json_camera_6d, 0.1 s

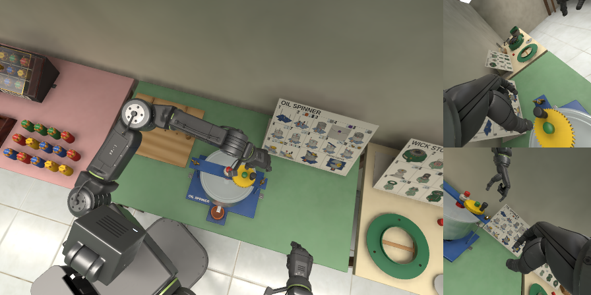R 217 324 856, 6 3 100, 27 -96 1, 15, tips 12 20 104, 13 59 106, 5 37 62, -8 34 55, -18 33 50. L 124 74 949, -3 35 94, -99 -12 1, 39, tips 12 -4 105, 13 -75 106, 5 -36 62, -8 -34 55, -18 -33 50. Base. Camera 2055, 3 -36 -93
{"right": {"position": [0.217, 0.324, 0.856], "rotation": [-0.960, -0.272, 0.065, 0.274, -0.962, 0.015], "gripper": 0.015, "thumb": [0.012, 0.020, 0.104], "index": [0.013, 0.059, 0.106], "middle": [0.005, 0.037, 0.062], "ring": [-0.008, 0.034, 0.055], "little": [-0.018, 0.033, 0.050]}, "left": {"position": [0.124, 0.074, 0.949], "rotation": [-0.113, 0.929, -0.352, -0.993, -0.118, 0.007], "gripper": 0.039, "thumb": [0.012, -0.004, 0.105], "index": [0.013, -0.075, 0.106], "middle": [0.005, -0.036, 0.062], "ring": [-0.008, -0.034, 0.055], "little": [-0.018, -0.033, 0.050]}, "base": [0.000, 0.000, 0.000]}

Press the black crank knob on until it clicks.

{"right": {"position": [0.217, 0.324, 0.856], "rotation": [-0.960, -0.272, 0.067, 0.274, -0.962, 0.015], "gripper": 0.015, "thumb": [0.012, 0.020, 0.104], "index": [0.013, 0.059, 0.105], "middle": [0.005, 0.037, 0.062], "ring": [-0.008, 0.034, 0.055], "little": [-0.018, 0.033, 0.049]}, "left": {"position": [0.073, 0.038, 0.928], "rotation": [-0.113, 0.929, -0.353, -0.993, -0.119, 0.004], "gripper": 0.040, "thumb": [0.013, -0.003, 0.105], "index": [0.013, -0.075, 0.106], "middle": [0.005, -0.037, 0.062], "ring": [-0.008, -0.034, 0.055], "little": [-0.018, -0.033, 0.050]}, "base": [0.000, 0.000, 0.000]}
